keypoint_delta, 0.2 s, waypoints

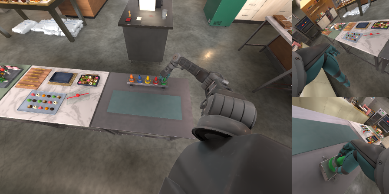R 173 734 575, 1 100 0, -88 1 -47, 37, tips 14 20 124, 24 73 125, 6 72 125, -10 40 62. L -486 383 -119, 0 100 0, 86 0 -50, 96, tips 15 12 123, 21 -106 124, 4 -106 125, -13 -107 122. Base. Head -60 62. Camera 820, 0 88 47, 100 0 0

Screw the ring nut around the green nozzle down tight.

R501501500489500475505499525t503528492i498486497m500488496r500500497 L500500500499499500499499500 B500500500 E500500
